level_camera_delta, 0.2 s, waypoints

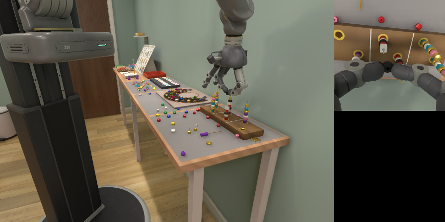R 228 205 703, 2 100 9, -40 -7 91, 9, tips 0 -19 158, 30 110 168, 0 13 160, -30 116 164. Base. Camera 1138, -1 36 93, 100 3 0

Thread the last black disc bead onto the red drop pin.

R500518494499500500491t500502499i500500500m500496498r500500500 B500500501
